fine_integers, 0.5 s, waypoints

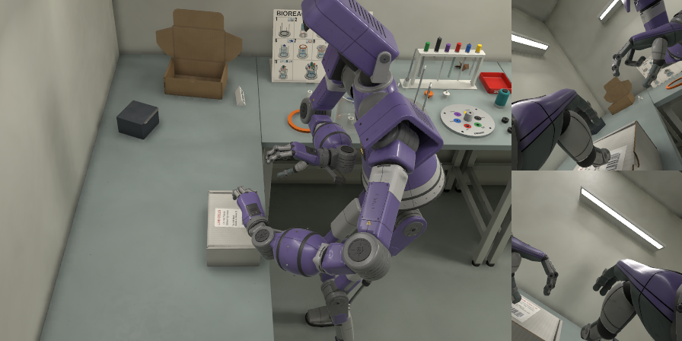R 299 -32 978, 85 -5 -53, 53 -3 85, 60, tips 15 10 125, 23 84 125, 6 84 125, -10 40 66. L 403 76 927, 15 -68 -72, -16 70 -70, 42, tips 15 -18 124, 21 -75 125, 4 -75 126, -12 -76 122. Base. Camera 579 1244 2137, -13 -73 -67, -99 13 4
29915,-3216,97798,16496,15518,8630,5951,1464,965,12482,2346,8401,12515,614,8432,12541,-982,4003,6594,40344,7579,92680,-3135,28180,-11438,4196,1498,-1816,12427,2064,-7513,12548,370,-7511,12559,-1232,-7611,12167,0,0,0

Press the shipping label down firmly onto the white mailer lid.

29933,-3224,97788,16496,15519,8629,5961,1472,970,12483,2343,8422,12515,610,8450,12543,-987,4070,6527,40418,7478,90053,-3023,28220,-11455,4197,1460,-1820,12493,2061,-7518,12546,373,-7516,12555,-1228,-7576,12161,11,-2,-3
